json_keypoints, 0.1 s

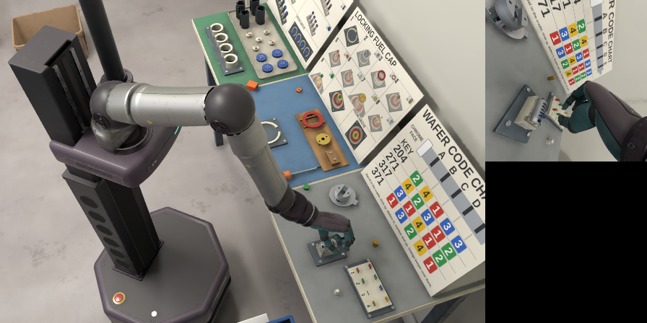R 655 22 76, 48 -37 -80, 77 61 17, 5, tips 15 32 124, 16 61 125, 6 44 74, -9 40 66, -22 39 59. Base. Camera 674 -592 1275, -25 53 -81, 92 40 -3
{"arm": {"points": [598.2, 66.1, 171.6, 645.6, 13.9, 73.7, 665.0, 29.4, 78.1], "thumb": [14.9, 32.0, 124.4], "index": [15.8, 60.8, 125.2], "middle": [6.1, 43.6, 74.1], "ring": [-9.5, 40.0, 65.5], "little": [-21.6, 39.2, 59.0]}, "base": [0.0, 0.0, 0.000]}

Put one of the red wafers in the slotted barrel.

{"arm": {"points": [650.3, 53.5, 159.9, 697.0, 1.3, 61.6, 716.4, 16.7, 66.0], "thumb": [14.9, 32.2, 124.4], "index": [14.9, 61.4, 125.7], "middle": [5.8, 43.7, 74.4], "ring": [-9.5, 40.4, 65.4], "little": [-21.5, 39.2, 59.1]}, "base": [-0.2, 0.1, 0.000]}
